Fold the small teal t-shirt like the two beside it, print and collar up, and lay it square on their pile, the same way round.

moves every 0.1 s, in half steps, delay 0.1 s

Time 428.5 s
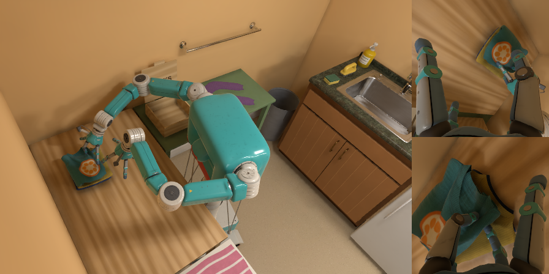C549 R400831486462587468566550556012t500488624i595500610m500513624r408500612e459776564 L447794454463592511416471454126t500573623i594500610m500427623r404500608e508758390

Rt500502499m500492499
Rm500491498
Rt500508496i501500499m500490495
Rt500515493i499500501m500484490r498500499
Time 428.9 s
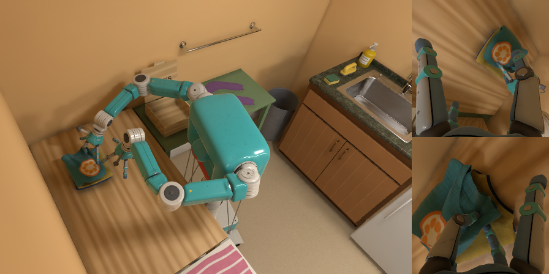C549 R400831486462587468566550556009t500488625i595500610m500510625r408500612e459776564 L447794454463592511416471454126t500573623i594500610m500427623r404500608e508758390

Rt500520490i496500503m500478485r501500501
Rt500519490i494500505m500477485r504500503
Ri494500505r506500505
Rt500517490i495500504r506500504
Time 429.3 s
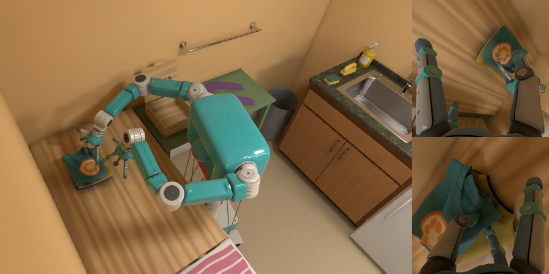C549 R400831486462587468566550556006t500491624i590500614m500511625r410500614e459776564 L447794454463592511416471454126t500573623i594500610m500427623r404500608e508758390

R502500501i495500503r505500504
Rr505500503
Ri498500501r505500503
R500498500i495500503r503500502
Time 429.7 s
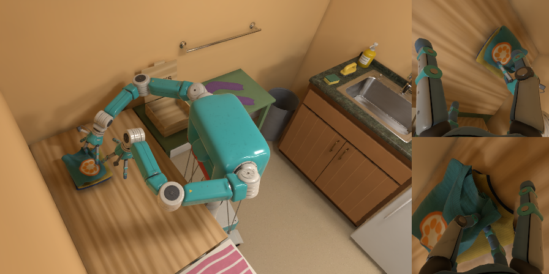C549 R400831486462587468566550556006t500491624i585500617m500511625r417500618e459776564 L447794454463592511416471454126t500573623i594500610m500427623r404500608e508758390

Ri494500503r504500502
hold
Rr502500501
Ri496500502r503500501
hold
Rr503500502
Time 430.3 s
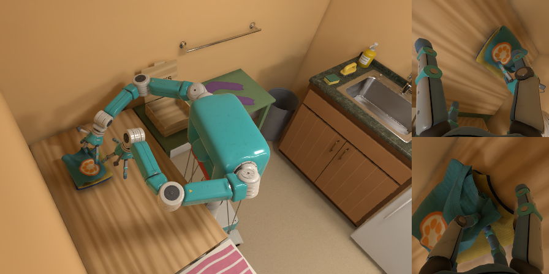C549 R400831486462587468566550556006t500491624i578500621m500511625r420500620e459776564 L447794454463592511416471454126t500573623i594500610m500427623r404500608e508758390

Rr504500502
hold
Rr502500501
Rr502500500
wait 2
Rr501500501
hold
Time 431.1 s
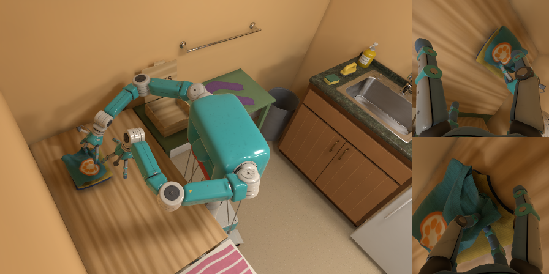C549 R400831486462587468566550556006t500491624i576500622m500511625r424500622e459776564 L447794454463592511416471454126t500573623i594500610m500427623r404500608e508758390

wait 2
R503498503
R507498505
R509496505500502500500
R511496506
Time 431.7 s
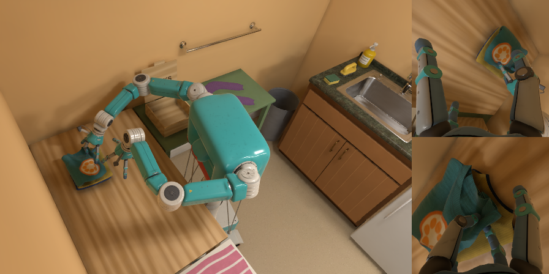C549 R401831487462587468567550555006t500491624i576500622m500511625r424500622e460776565 L447794454463592511416471454126t500573623i594500610m500427623r404500608e508758390

R514496509498502499500
R514496509
R514496507498502499500
R514496507500504500500
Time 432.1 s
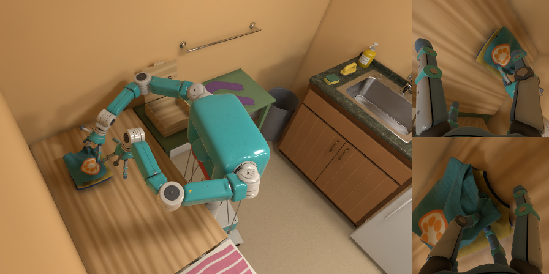C549 R404831488462586467568550554006t500491624i576500622m500511625r424500622e460776568 L447794454463592511416471454126t500573623i594500610m500427623r404500608e508758390

R514496509
R514496509500502500500
R514496509
R514498509500502500500
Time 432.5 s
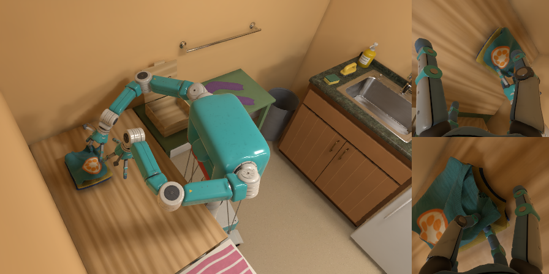C549 R406830490461586468569550552006t500491624i576500622m500511625r424500622e461775570 L447794454463592511416471454126t500573623i594500610m500427623r404500608e508758390

R514500509500504500500
R514498509
R510498508500502500500
R509498505
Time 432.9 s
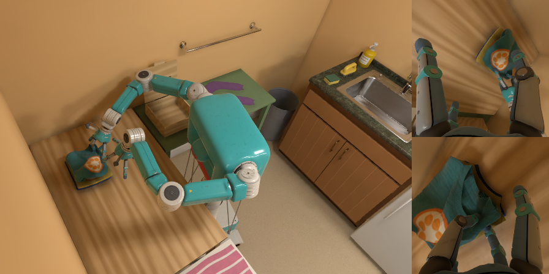C549 R409831492460586469570550551006t500491624i576500622m500511625r424500622e462775572 L447794454463592511416471454126t500573623i594500610m500427623r404500608e508758390

R507498505
hold
hold
R502498501
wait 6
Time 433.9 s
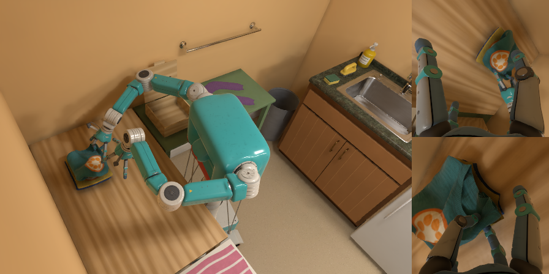C549 R409831492460587469570550551006t500491624i576500622m500511625r424500622e463775573 L447794454463592511416471454126t500573623i594500610m500427623r404500608e508758390

R504496501t500516490m500478485
R506496502t500507494i506500497m500487491r494500497
R505496504t500492498i514500492m500504497r488500493
R507494505t500483499i515500491m500515499r481500488
R507494505t500483500m500517500
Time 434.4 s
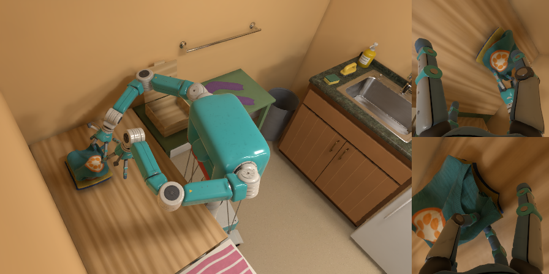C549 R410831493461587469570550551016t500484623i586500616m500514622r414500617e463775574 L447794454463592511416471454126t500573623i594500610m500427623r404500608e508758390

R507494505t500487500i509500493m500515500r490500492
R507494505t500495500i507500494m500507500
R507494505t500499500m500502500r498500498
R507494505t500501500r497500497
